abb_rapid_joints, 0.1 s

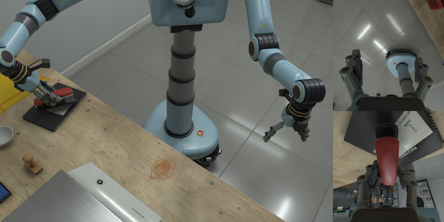R joints 7 70 78 96 -102 71, 352 -542 77, -10 47 -87, -98 -21 0, 34. L joints 51 0 61 0 -111 0, 614 241 50, 0 0 -100, 0 -100 0, 104. Torso joints 493. Camera 1126 -226 854, -64 8 -76, 12 99 0
T_ROB_R: MoveAbsJ [7.0,69.6,78.5,96.1,-102.2,70.7], vmax, fine, tool0;
T_ROB_R: g_MoveTo 34.4;
T_ROB_L: MoveAbsJ [50.9,0.0,60.9,0.1,-110.6,0.0], vmax, fine, tool0;
T_ROB_L: g_MoveTo 104.0;
Set_torso [493.0];

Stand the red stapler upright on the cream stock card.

T_ROB_R: MoveAbsJ [2.3,72.1,76.3,98.2,-99.3,65.6], vmax, fine, tool0;
T_ROB_R: g_MoveTo 19.0;
T_ROB_L: MoveAbsJ [50.9,0.0,60.8,0.0,-110.5,0.0], vmax, fine, tool0;
